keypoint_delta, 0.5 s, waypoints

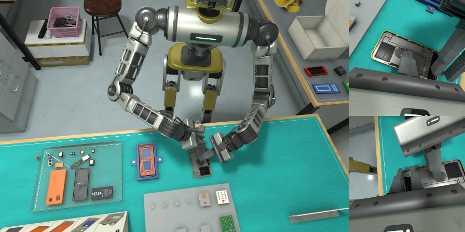R 161 790 323, 69 72 9, 13 -1 -99, 17. L 164 823 256, -68 69 -23, -32 0 95, 0. Base. Camera 840, 5 88 48, 100 -6 0

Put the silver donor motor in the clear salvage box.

R426477494505500471497501504 L499506500501502506504503498
